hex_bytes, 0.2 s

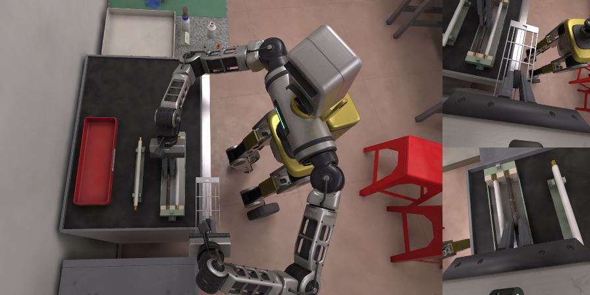R -86 1026 281, 2 80 -60, -100 0 -3, 11. L 49 936 94, -1 77 64, 100 -1 2, 13. Base. Camera 1058, 9 94 34, 100 -9 0

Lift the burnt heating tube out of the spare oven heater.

8358017B8800800800EDA800800800800800800FFF800800800
